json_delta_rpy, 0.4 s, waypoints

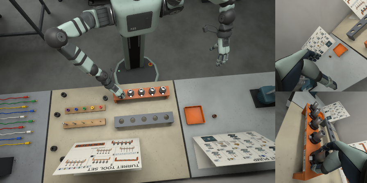R 430 -205 101, 0 0 -100, 77 64 0, 42, tips 12 11 105, 20 66 105, 5 65 106, -8 37 47. L 429 345 355, 0 0 -100, -100 0 0, 81, tips 13 10 103, 18 -89 104, 3 -89 105, -11 -90 102. Base. Camera 785 -162 1087, -33 7 -94, 23 97 0

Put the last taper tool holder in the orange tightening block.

{"right": {"position": {"x": -0.7, "y": 0.0, "z": -1.1}, "rotation": {"roll": 0.0, "pitch": 0.1, "yaw": 0.1}, "grip": 0.62, "thumb": {"thumb_x": 0.2, "thumb_y": -5.2, "thumb_z": 0.0}, "index": {"index_x": 0.0, "index_y": 5.4, "index_z": -0.1}, "middle": {"middle_x": 0.0, "middle_y": 5.9, "middle_z": -0.1}, "ring": {"ring_x": 0.0, "ring_y": 0.1, "ring_z": 0.0}}, "left": {"position": {"x": 0.2, "y": -0.3, "z": -0.1}}, "base": {"forward": 0.1, "left": 0.2, "turn_left": 0.0}}
